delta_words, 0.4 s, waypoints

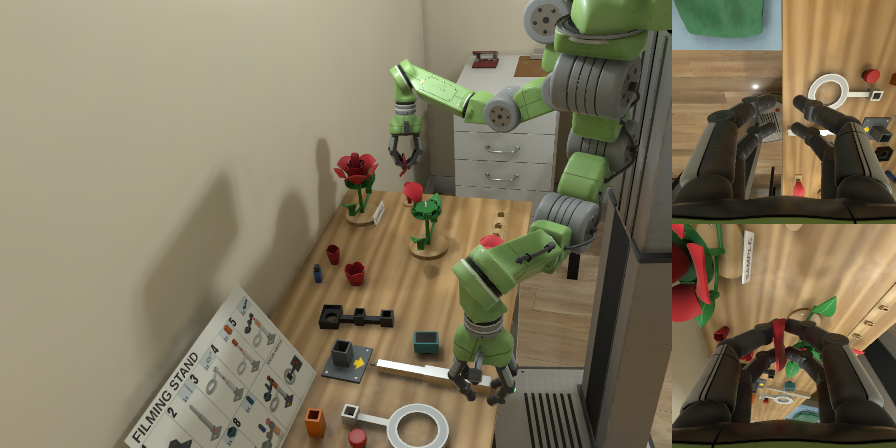R 87 867 1539, -8 98 -19, 100 8 -3, 0, tips 19 -7 146, 18 7 146, -18 7 145, -18 -7 146. L 139 839 676, 0 100 0, -93 0 36, 18, tips 18 17 146, 18 -17 147, -18 -17 147, -18 17 147. Base. Camera 1094, -8 56 82, 99 14 0

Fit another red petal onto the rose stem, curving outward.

R left 55 up 1 near 66 tipaway 23 ccw 26 tipleft 1t500522488i500469480m500470482r500530481 L near 1 close 1t500500500i500500500m500500500r500500500 B500500500
